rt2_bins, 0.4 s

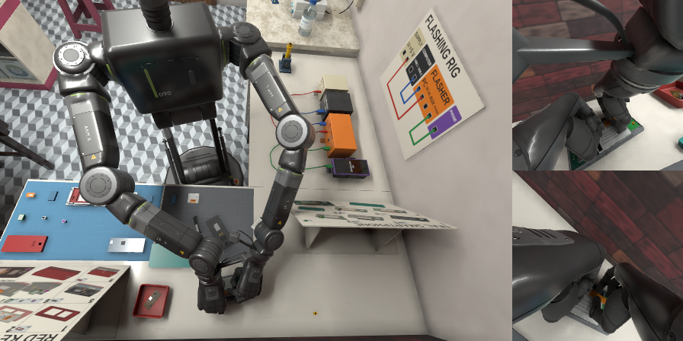R 665 -38 1, 0 -1 -100, 98 -18 0, 0, tips 18 35 107, 19 56 108, 7 44 65, -10 42 57, -22 41 52. L 664 -3 17, 9 -56 -82, -91 28 -29, 0, tips 21 -44 80, 18 -46 124, 6 -43 74, -10 -41 67, -22 -38 60. Base. Camera 632 16 825, -38 21 -90, 31 95 9

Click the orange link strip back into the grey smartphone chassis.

0 128 128 128 128 128 128 228 128 124 128 127 132 128 128 128 128 128 128 128 128 128 128 128 128 128 128 128 128 255 128 128 128 127 127 129 128 128 128 128 128 128 128 128 128 128 128 128
